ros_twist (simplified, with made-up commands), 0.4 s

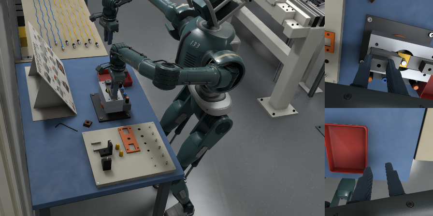R 392 -341 164, 1 0 -100, 29 -96 0, 24. L 449 10 122, 6 0 -100, 0 -100 0, 26. Base. Camera 821 1250 1155, -34 -68 -65, -93 34 13

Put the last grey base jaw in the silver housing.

right_twist: {linear: {x: 0.000, y: 0.000, z: 0.000}, angular: {x: 0.00, y: 0.00, z: 0.00}}
right_gripper: {position: 0.024}
left_twist: {linear: {x: -0.007, y: 0.000, z: -0.010}, angular: {x: 0.00, y: -0.07, z: 0.00}}
left_gripper: {position: 0.000}
cmd_vel: {linear: {x: 0.000, y: 0.000}, angular: {z: 0.000}}
